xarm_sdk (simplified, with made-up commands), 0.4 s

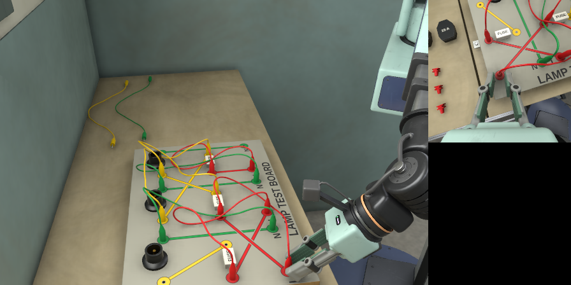R 196 525 22, 61 20 -77, 31 -95 0, 21. Base. Camera 119 967 528, 38 -76 -53, -90 -44 -2
arm.set_servo_cartesian([195.6, 525.1, 22.1, -180.0, -39.7, 17.7])
arm.set_gripper_position(182)
base.move(0.0, 0.0, 0.0)

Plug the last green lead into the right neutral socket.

arm.set_servo_cartesian([198.8, 516.7, 64.3, -179.7, -38.1, 16.1])
